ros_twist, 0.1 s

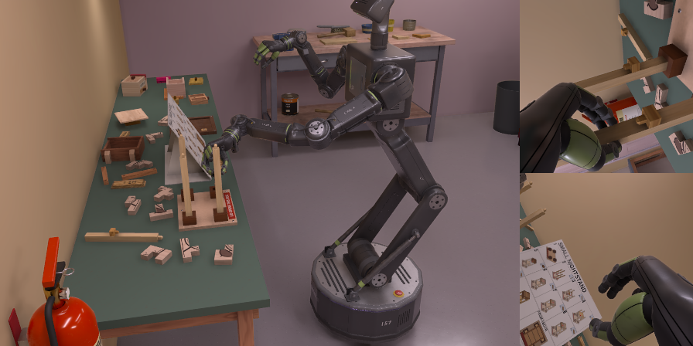R 409 -391 391, 68 0 -73, 61 54 57, 35, tips 15 22 124, 24 72 125, 7 72 125, -10 40 66, -21 39 60. L 688 249 193, 4 89 -45, -100 3 -3, 17, tips 16 -28 124, 24 -60 125, 6 -61 125, -10 -43 56, -22 -42 50. Base. Camera 804 1801 952, -15 -88 -44, -98 18 -3

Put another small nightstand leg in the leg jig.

right_twist: {linear: {x: 0.000, y: 0.000, z: 0.000}, angular: {x: 0.00, y: 0.00, z: 0.00}}
right_gripper: {position: 0.035}
right_thumb: {thumb_x: 0.000, thumb_y: 0.000, thumb_z: 0.000}
right_index: {index_x: 0.000, index_y: 0.000, index_z: 0.000}
right_middle: {middle_x: 0.000, middle_y: 0.000, middle_z: 0.000}
right_ring: {ring_x: 0.000, ring_y: 0.000, ring_z: 0.000}
right_little: {little_x: 0.000, little_y: 0.000, little_z: 0.000}
left_twist: {linear: {x: -0.008, y: -0.001, z: -0.025}, angular: {x: 0.01, y: 0.01, z: -0.08}}
left_gripper: {position: 0.003}
left_thumb: {thumb_x: 0.000, thumb_y: 0.000, thumb_z: 0.000}
left_index: {index_x: 0.000, index_y: 0.000, index_z: 0.000}
left_middle: {middle_x: 0.000, middle_y: 0.000, middle_z: 0.000}
left_ring: {ring_x: 0.000, ring_y: 0.000, ring_z: 0.000}
left_little: {little_x: 0.000, little_y: 0.000, little_z: 0.000}
cmd_vel: {linear: {x: 0.000, y: 0.000}, angular: {z: 0.00}}
